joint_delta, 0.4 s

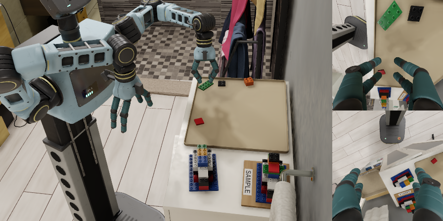R joints 156 28 -124 116 -36 77 153, 338 -84 285, 0 0 -100, 0 100 0, 112, tips 19 -66 131, 19 66 131, -19 66 131, -19 -66 131. L joints 117 113 -112 131 -86 87 51, 323 376 111, 13 -23 -96, 86 51 0, 25, tips 19 21 131, 19 -21 131, -19 -21 131, -19 21 131. Torso joints 796. Base. Camera 984 -759 1062, -47 61 -64, 83 55 -8

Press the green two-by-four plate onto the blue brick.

R499499500498499500500500 L469608480441455488335501t500500500i500500500m500499500r500501500 B500500500
